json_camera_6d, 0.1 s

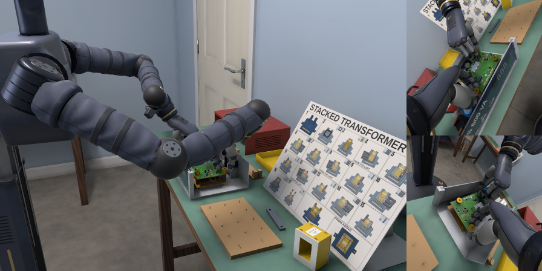R 65 98 1128, 2 93 37, -73 -24 64, 19, tips 13 29 124, 23 63 125, 6 62 124, -10 40 61, -21 40 56. L -55 66 1210, 2 93 36, -97 -7 21, 18, tips 15 -30 125, 24 -62 125, 6 -64 125, -10 -40 65, -21 -39 59. Base. Camera 1397, -2 -93 -37
{"right": {"position": [0.065, 0.098, 1.128], "rotation": [-0.683, 0.281, -0.674, -0.730, -0.237, 0.641], "gripper": 0.019, "thumb": [0.013, 0.029, 0.124], "index": [0.023, 0.063, 0.125], "middle": [0.006, 0.062, 0.124], "ring": [-0.010, 0.040, 0.061], "little": [-0.021, 0.040, 0.056]}, "left": {"position": [-0.055, 0.066, 1.210], "rotation": [-0.223, 0.359, -0.906, -0.975, -0.066, 0.213], "gripper": 0.018, "thumb": [0.015, -0.030, 0.125], "index": [0.024, -0.062, 0.125], "middle": [0.006, -0.064, 0.125], "ring": [-0.010, -0.040, 0.065], "little": [-0.021, -0.039, 0.059]}, "base": [0.000, 0.000, 0.000]}

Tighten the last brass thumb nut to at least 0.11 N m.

{"right": {"position": [0.065, 0.099, 1.128], "rotation": [-0.682, 0.280, -0.676, -0.731, -0.236, 0.640], "gripper": 0.020, "thumb": [0.014, 0.030, 0.124], "index": [0.023, 0.063, 0.125], "middle": [0.006, 0.066, 0.126], "ring": [-0.010, 0.040, 0.064], "little": [-0.021, 0.040, 0.058]}, "left": {"position": [-0.053, 0.067, 1.210], "rotation": [-0.222, 0.358, -0.907, -0.975, -0.067, 0.213], "gripper": 0.024, "thumb": [0.015, -0.031, 0.125], "index": [0.026, -0.074, 0.127], "middle": [0.006, -0.064, 0.125], "ring": [-0.010, -0.040, 0.065], "little": [-0.021, -0.039, 0.059]}, "base": [0.000, 0.000, 0.000]}
